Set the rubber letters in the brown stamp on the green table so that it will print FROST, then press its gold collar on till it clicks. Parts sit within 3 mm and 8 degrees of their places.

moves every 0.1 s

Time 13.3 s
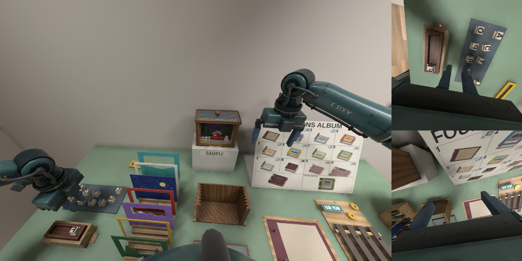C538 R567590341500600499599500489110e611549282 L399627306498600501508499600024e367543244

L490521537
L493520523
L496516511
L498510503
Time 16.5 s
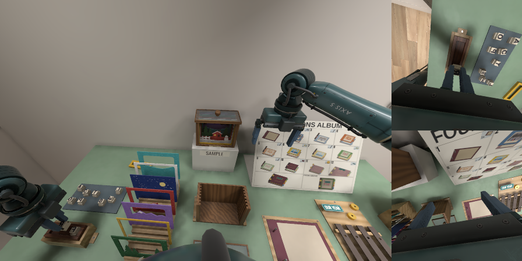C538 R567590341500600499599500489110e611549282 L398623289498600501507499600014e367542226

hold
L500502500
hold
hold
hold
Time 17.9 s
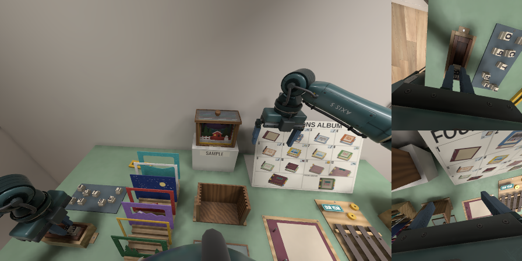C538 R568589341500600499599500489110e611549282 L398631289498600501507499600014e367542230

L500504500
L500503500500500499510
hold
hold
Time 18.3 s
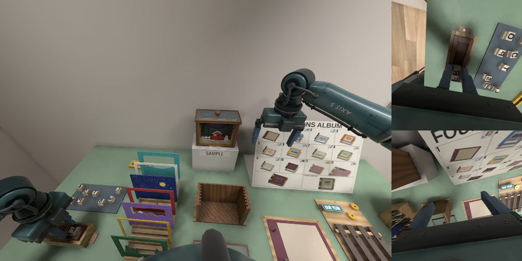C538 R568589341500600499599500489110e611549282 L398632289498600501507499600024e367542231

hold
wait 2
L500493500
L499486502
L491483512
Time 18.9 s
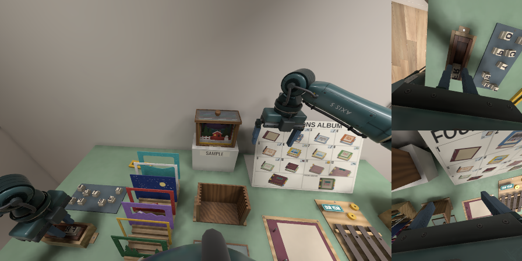C538 R568589341500600499599500489110e611549282 L398629289499600501507499600024e367542229

L481484524
L473491534500499501500
L469499539500497501500
L468506540500497500500
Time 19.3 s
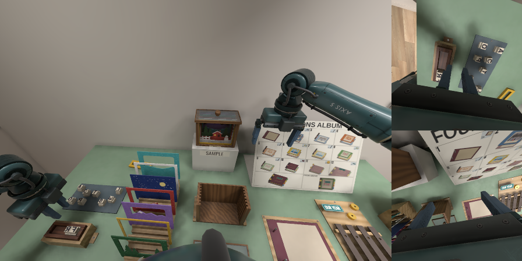C538 R567589341500600499599500489110e611549282 L388625302498600501505499600024e367543235

L469511539501497500500
L472516534
L477520528501498501500
L486518517
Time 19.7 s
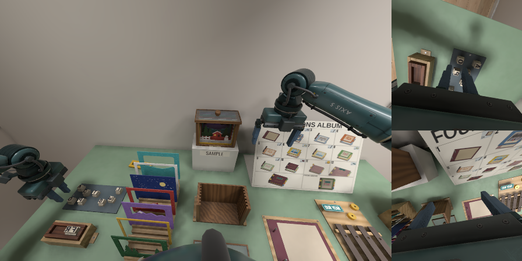C538 R567589341500600500599500489110e611549282 L376632316498600501502499600024e368544249

L493514508
L497508502500500500500
L499504500
hold
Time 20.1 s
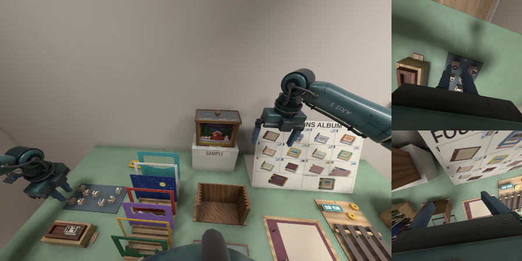C538 R568589341500600499599500489110e611549282 L374636318498600501501499600024e368545252

hold
L500500500
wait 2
L501507499500503500500
L502514498500506500500
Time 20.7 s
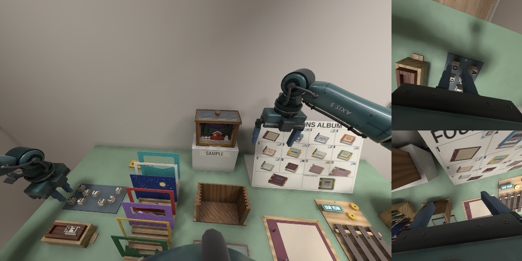C538 R568589341500600499599500489110e611549282 L375636318498600501502499600024e368545252

L501517498500505500500
L500515499500502500485
L500509499
L500504500
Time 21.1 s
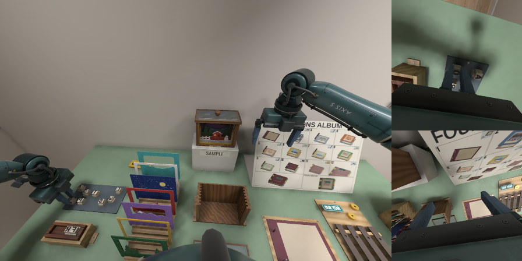C538 R567589341500600499599500489110e611549282 L375642317498600501507499600016e369546255

hold
L500501500
L500501500500500500495
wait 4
L500494500
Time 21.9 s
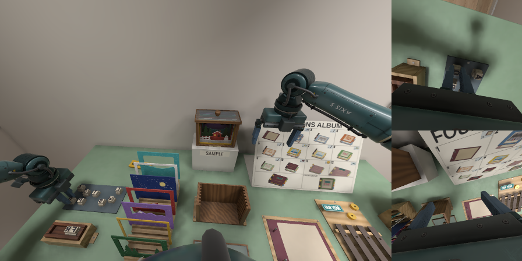C538 R567590341500600499599500489110e611549282 L375642317498600501507499600015e369546255

L501485499
L504472495
L507464488
L514464479
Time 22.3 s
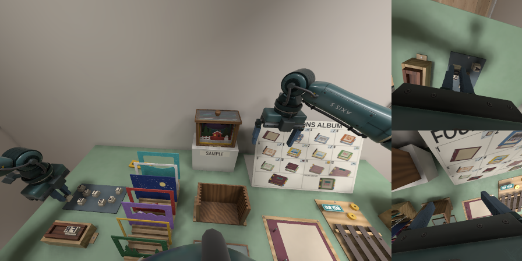C538 R568589341500600499599500489110e611549282 L376632315498600502507498600015e368544248

L520469469e498497463
Re501497499 L525477461e499499460
L527485459e500500462
L526494460e503499468
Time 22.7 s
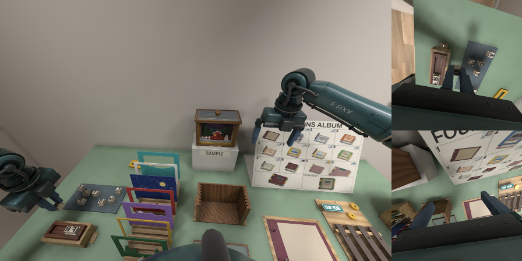C538 R568589341500600499599500489110e611548282 L386622301498600502507498600015e367543232

L523501464e503499474
L516506476499500499500
L509509486
L504507495
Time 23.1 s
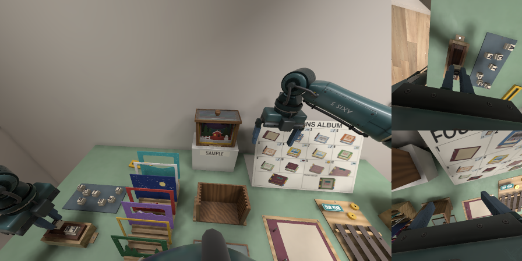C538 R568589341500600499599500489110e611548282 L393623290498600501507499600015e368542224

L501504498
hold
hold
hold
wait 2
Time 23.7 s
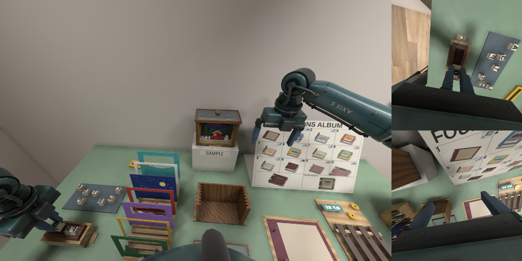C538 R568589341500600499599500489110e611548282 L393624289498600501507499600015e368542224

L500502500
L500505500
L500509500
L501511500
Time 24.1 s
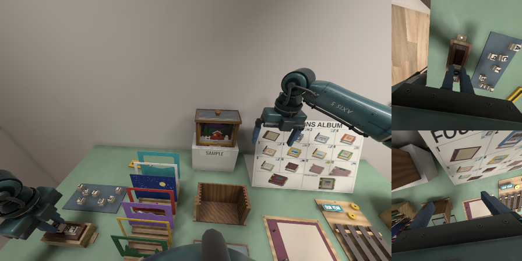C538 R568589341500600499599500489110e611548282 L393627289498600501507499600015e367542225

L501511500
L501510500
L500509500
L500507500
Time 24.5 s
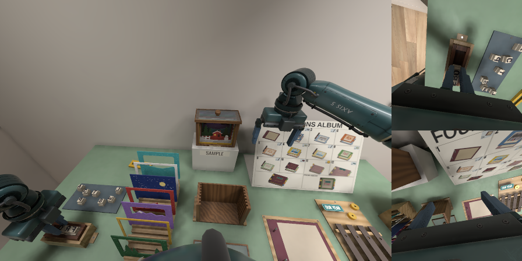C538 R568589341500600499599500489110e611548282 L394631289498600501507499600015e367542228

L500505500
L501503500500500500510
hold
hold
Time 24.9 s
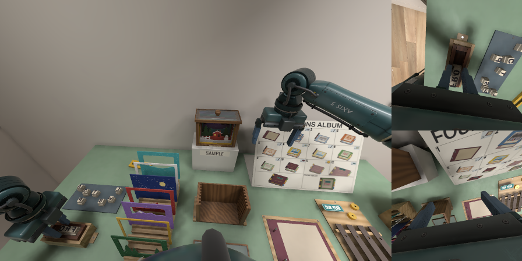C538 R568589341500600499599500489110e611548282 L394632289498600501507499600025e367542228

L500500500
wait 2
L500492501
L501485503
L507482516
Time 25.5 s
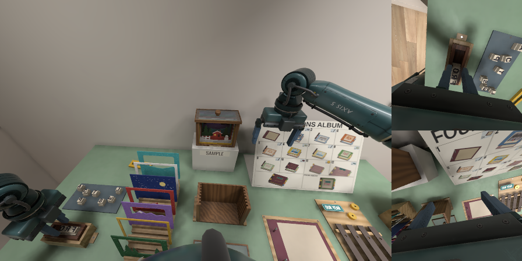C538 R568589341500600499599500489110e611548282 L394629290498600501507499600025e367542227

L514485530500499501500
L519494542
L521505546499498500500
L519516543500498500500
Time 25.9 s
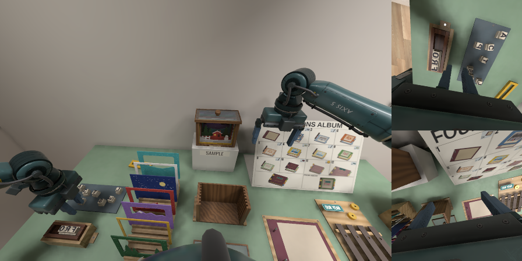C538 R567589341500600499599500489110e611548282 L401626305498600501506499600025e367544245

L516522535500498500500
L510521521
L505515510
L501509503
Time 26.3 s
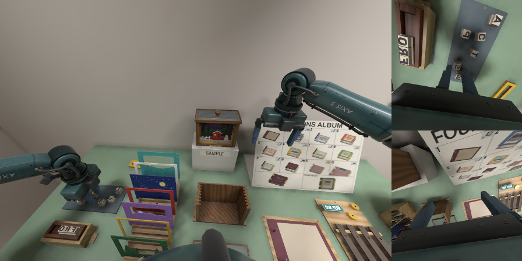C538 R567589341500600499599500489110e611548282 L406634315498600500504500600025e370546259

L500504501
hold
L500501500
hold
L500500500
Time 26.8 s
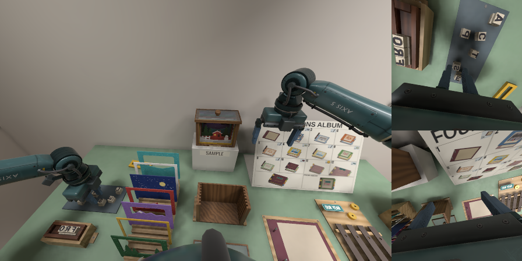C538 R567589341500600499599500489110e611548282 L406636316498600501504499600025e370546260

hold
hold
L500506500501499500500e501498504
L501513500501497500500
L500516500
